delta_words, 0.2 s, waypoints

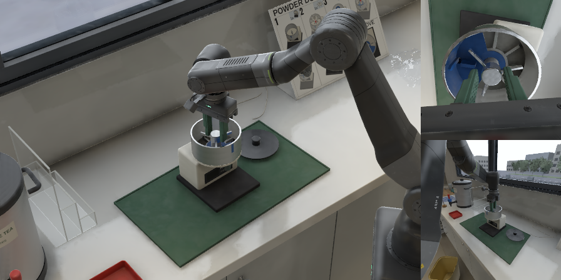R -29 1180 1426, 0 100 0, -81 0 59, 37. Camera 1367, -2 64 76, 100 4 0

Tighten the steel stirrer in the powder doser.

R down 1 ccw 47
